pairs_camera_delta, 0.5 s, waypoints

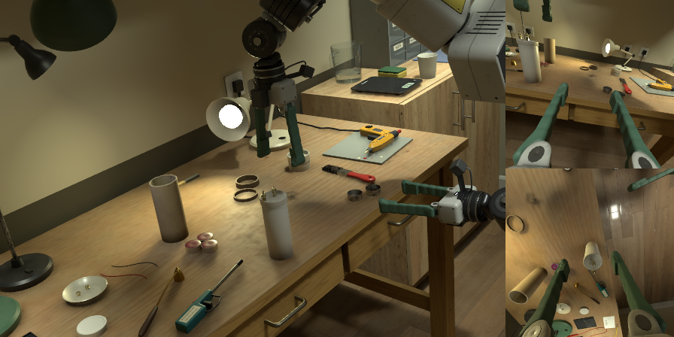R 58 -31 1254, 14 91 38, 67 20 -72, 88. L 321 62 1320, -73 -8 68, 65 -38 66, 88. Camera 691, -14 -91 -39

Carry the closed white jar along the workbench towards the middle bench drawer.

R: position x=+6 y=-14 z=+3 rotation rx=+0.3 ry=+0.1 rz=-0.3 | L: position x=+0 y=+0 z=+0
